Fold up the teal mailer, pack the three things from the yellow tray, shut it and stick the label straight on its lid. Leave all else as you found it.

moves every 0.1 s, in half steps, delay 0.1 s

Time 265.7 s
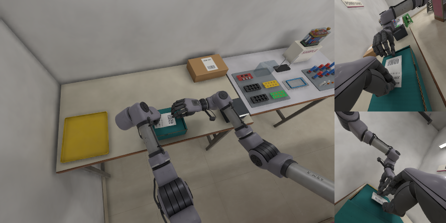C561 R521676345424562481440421485028t515525625i522567626m505567625r487568622l467568609e611659291 L492682336505600505424508435000t514454623i521449625m505451625r489449622l471448609e512632253

R545502511506498479500 Lt501499499i500503499m500501500
R540512510507496475500 L502510496t501502499i500501499m500499500
R522524507504496483500 L513510499
R503536500 L527510503
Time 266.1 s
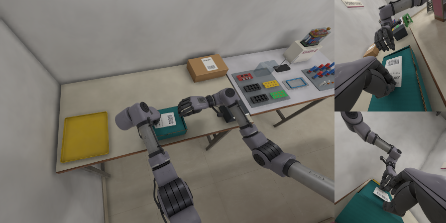C561 R530677348433572482430431481026t515526624i522567626m505567625r487568622l467568609e615659292 L492682336505600506424508435000t514458623i521449626m505451625r489449622l471448609e512632253

R493536495 L535510504m500498501
R492528494 L539510505t501492498i500505499m500500501r500504500l501504500
R493516495 L542510505t504476491i499513495m500505498
R496510496500500500500 L545514506t508459481i498519491m500509495
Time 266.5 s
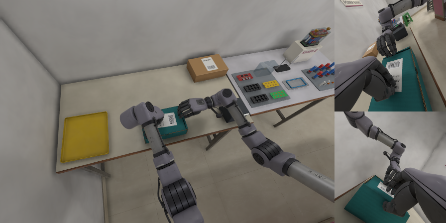C561 R530683348435574482429433480027t515526624i522567626m505567625r487568622l467568609e614658293 L497681337504600505425506435001t511467624i521451625m505450625r489449622l471449609e516634253

L550514509t511455479
Rt500501501 L556512512
L562512512i500501500
R488512487t501506501 L564512512t517454480m500502499
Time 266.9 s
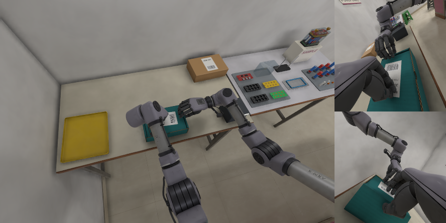C561 R531683349436575483428434480031t514522624i522567626m505567625r487568622l467568609e615658293 L501682339502600505425504434000t502470624i519469616m505457621r489453622l472452609e520636253

Rt502509501 L569510511
Rt503512500 L567510510t520450480i500501499m500501500
Rt504515500 L558508508
Rt505517499
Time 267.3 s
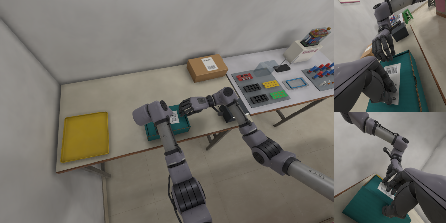C561 R532682350437576484427435479036t512517625i522567626m505567625r487568622l467568609e615658293 L506682340501600504425503434001t494480624i519469617m505459620r489453622l472452609e524638254

Rt506519499 Lt525441480
Rt506520498
Rt507521498
R481518479t507522497
Rt507524497 L545506506
Rt508525496
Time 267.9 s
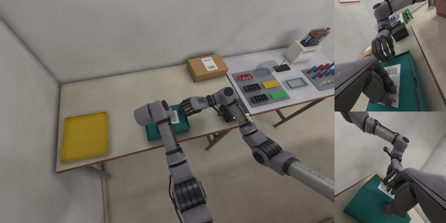C561 R532682350438577484426436479033t512519625i522567626m505567625r487568622l467568609e615658293 L507682341501600504425503433003t493483624i519470616m505459620r489453622l472452609e524638254

Rt508525495
Rt508526495
Rt509526494
Rt509527494
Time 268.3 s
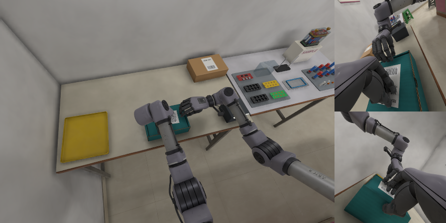C561 R533682350438577484426436479031t513522625i522567626m505567625r487568622l467568609e615658294 L507682341501600504426503433004t493483623i519470616m505459620r489453622l472452609e524638254

hold
Rt509528493
hold
Rt510529493
Rt510529492 L544506504
Rt510530492
hold
Rt510529492
hold
Rt511529492
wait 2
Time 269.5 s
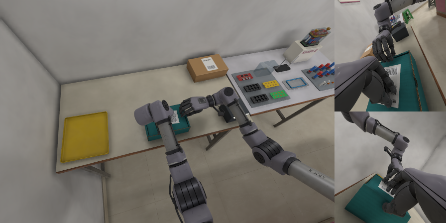C561 R533683351438577484426436479029t514523625i522567626m505567625r487568622l467568609e615658294 L507682341501600504425503433004t493484623i519470616m505459620r489453622l472452609e524638254

hold
hold
Rt506529492
hold
Rt505529492
hold
Rt504529492
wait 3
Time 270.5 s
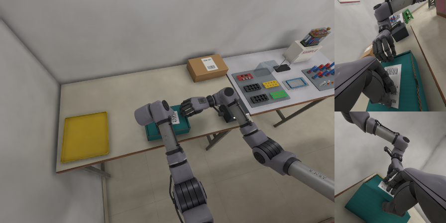C561 R533683350438577483426436479029t516524625i522567626m505567625r487568622l467568609e615658294 L507682341501600504425503433004t493483623i519470616m505459620r489453622l472452609e524638254

R478510482497500508500t504529492 L524504503501506489500t522445485
R484510485497502508500 L506502500501508489500t522452489i501492504m500494502r500496500l499495501
R487508488 L489500499501508492500t518470496i502475509m500484504r499490500l497488501
R489504491495502507500 L480500499500508494500t515493500i503467509m500475504r498480500l495478501
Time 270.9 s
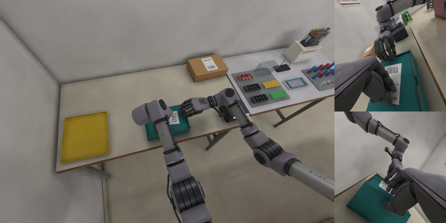C561 R534684350438577484426436480024t515529624i522567626m505567625r487568622l467568609e616659293 L505682340502600504424505435003t498478625i519465618m505456622r489450622l471449610e522636254

R493502493t505522493 L475498496499508499500t513501500i503472505m500481502r499485500l497485500
R500498497500502506500t503518494 L474494491497506505500t511501499i502483501m500486501l499494499
Rt501509497 L476488491490506516500t512497498r499494500l499497499
R504500502499502501500t499499500 L479480492487506525500t509497498
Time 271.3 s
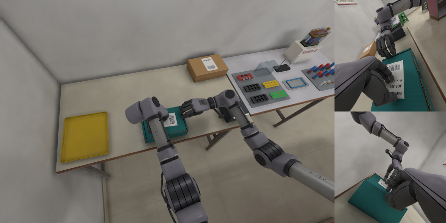C561 R534684349435575484428434482004t519548619i522567626m505568625r487568622l467568609e617660292 L499681339499600501421500439031t512478624i522432625m505432625r487433622l468433610e517629256

Rt499493503 L478484493490504522500t502499500r500497500
Rt497485505 L478494493492502518500t498500501
R499502499t497482505 L485504495495502510500t497500501
Rt497486503 L493514498
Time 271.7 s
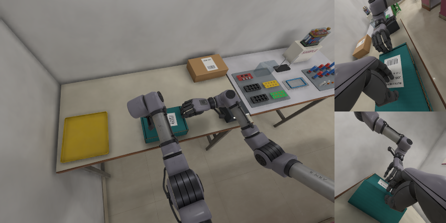C561 R534684349435574484428433483015t517538623i522567626m505568625r487568622l467568609e618660292 L494678337484599494421483442031t516476624i523430625m505430625r487430622l467429609e518624258

Rt498492501 L503518500
Rt499496500 L514516504
L525512507500502497500
L532508506500504494500i500497501
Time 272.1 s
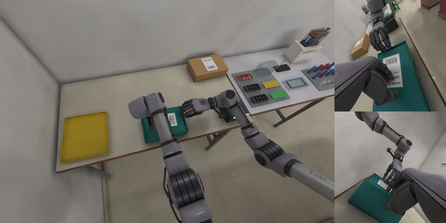C561 R534684349435574484428433483026t515527624i522567626m505568625r487568622l467568609e618660292 L495681338484598494420483442029t515476624i522434624m505431625r487430622l467429609e519623259

L537506505i500495501m500499501
L538506507499502496500i501494501
L538508507500504494500i501493501
L536506508500504494500i501493502m500497501
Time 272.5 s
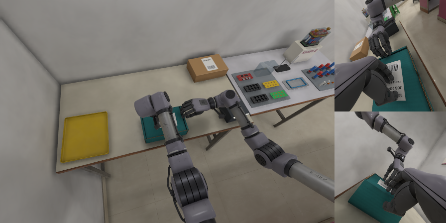C561 R534684349435574484428433483026t515526624i522567626m505568625r487568622l467568609e618660292 L503681340487599495418486444029t515476624i522433624m505432625r487430622l467429609e521622260

L537506505500502494500i501493502
L538508507500502494500i501493502
L538508507499504496500i501493501m500498501
L537508505499504496500
